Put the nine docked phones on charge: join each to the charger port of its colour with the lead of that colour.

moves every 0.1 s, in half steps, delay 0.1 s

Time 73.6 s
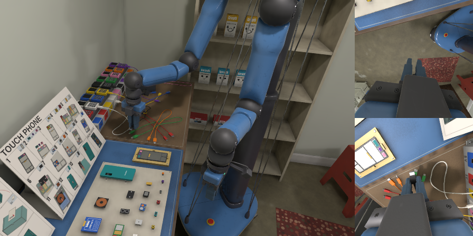C533 R465676498500600501408500540014e524615551 L543670398500600500550500587013e580624467

R497480524498510500500
R493482550500516500500
R489484575500526500500
R488490600500534500500
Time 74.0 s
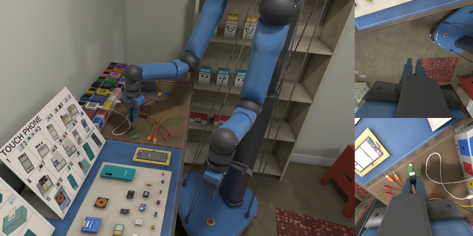C533 R464672506500600500414500550014e525616555 L543669398500600500550500587013e580624467

R486496618502540500500
R482500623502542500500
R483500621500542500500
R483500621500542500500
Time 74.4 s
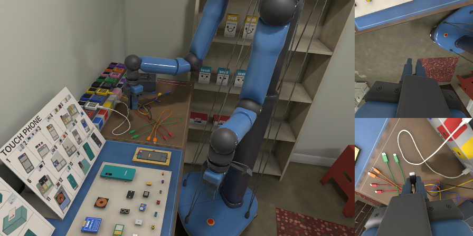C533 R460671532500600499433501574014e531621566 L543669398500600500550500587013e580624467

R483502621502540500500
R485502622502540498500
R483500621502542500500
R482500623502542500500
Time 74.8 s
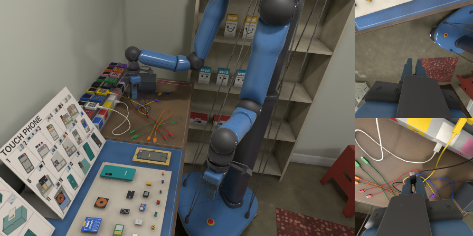C533 R457671558500600499460501591014e534622574 L543669398500600500550500587013e580624467

R482500623502542500500
R482500623502542500500
R483502621502542498500
R483516611502538498500
